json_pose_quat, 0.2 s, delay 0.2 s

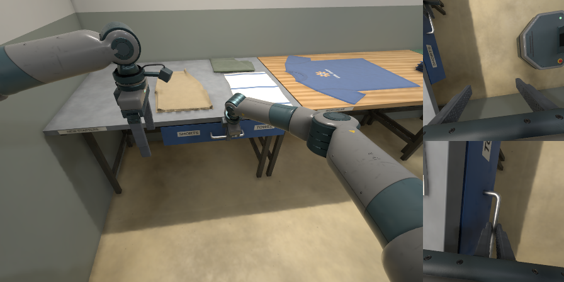R 855 -178 680, 37 1 -93, -93 -2 -37, 12. L 592 123 927, 0 0 -100, -100 -1 0, 110. Base. Head -7 41. Camera 141 -10 1301, 74 -9 -66, -12 -99 0
{"right": {"position": [0.855, -0.178, 0.680], "rotation": [0.136, -0.703, 0.685, -0.133], "gripper": 0.012}, "left": {"position": [0.592, 0.123, 0.927], "rotation": [0.001, 0.710, -0.704, 0.002], "gripper": 0.110}, "base": [0.000, 0.000, 0.000], "head": [-0.120, 0.721]}

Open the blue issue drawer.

{"right": {"position": [0.815, -0.179, 0.680], "rotation": [0.136, -0.703, 0.686, -0.131], "gripper": 0.009}, "left": {"position": [0.591, 0.123, 0.928]}}
